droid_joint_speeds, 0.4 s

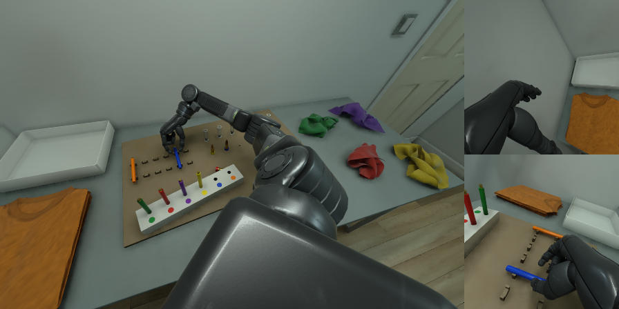R joints 40 54 -26 69 106 -87 -48, 460 -363 865, -28 33 -90, 60 79 11, 13, tips 15 27 125, 15 67 126, 6 44 74, -10 40 66, -21 39 60. L joints 122 17 -52 58 63 -115 33, 524 152 1372, 0 0 -100, -100 0 0, 96, tips 15 12 123, 21 -106 124, 4 -106 125, -13 -107 122, -28 -104 102. Torso joints 282. Base. Head -61 48. Camera 55 -71 1369, 29 -58 -76, -87 -49 4

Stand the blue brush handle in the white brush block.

[-0.03, -0.01, 0.00, -0.02, -0.01, 0.02, -0.04, 0.86, 0.000, 0.000, 0.000, 0.000, 0.000, 0.000, 0.000, 0.000, 0.000, 0.000, 0.000, 0.000, 0.000, 0.000, 0.000, 0.00, 0.00, 0.00, 0.00, 0.00, 0.00, 0.00, 0.00, 0.000, 0.000, 0.000, 0.000, 0.000, 0.000, 0.000, 0.000, 0.000, 0.000, 0.000, 0.000, 0.000, 0.000, 0.000, 0.000, 0.000, 0.000, 0.000, 0.00, 0.00]
